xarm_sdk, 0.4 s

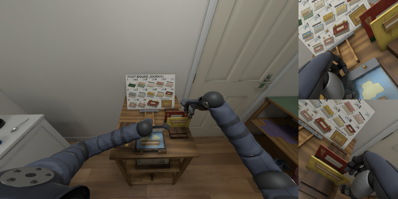R 589 -60 190, 0 0 -100, 94 34 0, 30, tips 15 24 125, 21 69 125, 4 69 126, -13 69 122, -28 72 109. L 491 142 65, 6 -5 -100, -94 -34 -4, 8, tips 18 -30 107, 18 -62 108, 6 -44 66, -9 -41 60, -21 -40 54. Base. Camera 131 27 632, 74 25 -63, 32 -95 0
right.set_servo_cartesian([589.1, -60.0, 190.5, 179.8, -0.1, 110.1])
right.set_gripper_position(266)
right.move_thumb(14.9, 24.2, 124.5)
right.move_index(20.8, 69.4, 125.2)
right.move_middle(4.1, 69.0, 125.6)
right.move_ring(-12.9, 69.5, 121.9)
right.move_little(-27.9, 71.9, 109.1)
left.set_servo_cartesian([490.5, 142.3, 65.1, -177.7, -3.9, -70.5])
left.set_gripper_position(73)
left.move_thumb(17.9, -29.7, 106.8)
left.move_index(18.2, -62.3, 108.1)
left.move_middle(6.4, -43.5, 66.1)
left.move_ring(-9.5, -41.1, 59.6)
left.move_little(-21.2, -40.3, 54.4)
base.move(0.0, 0.0, 0.0)

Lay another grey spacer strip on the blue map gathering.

right.set_servo_cartesian([589.1, -60.1, 190.4, 179.8, -0.1, 110.1])
right.set_gripper_position(265)
right.move_thumb(15.0, 23.9, 124.8)
right.move_index(20.8, 68.8, 125.2)
right.move_middle(4.1, 69.1, 125.5)
right.move_little(-27.9, 72.0, 109.1)
left.set_servo_cartesian([490.7, 142.6, 52.8, -177.7, -3.9, -70.5])
left.set_gripper_position(39)
left.move_thumb(17.7, -31.6, 105.2)
left.move_index(18.1, -59.2, 106.1)
left.move_middle(6.4, -43.5, 66.6)
left.move_ring(-9.5, -41.3, 59.3)
left.move_little(-20.6, -40.2, 54.8)
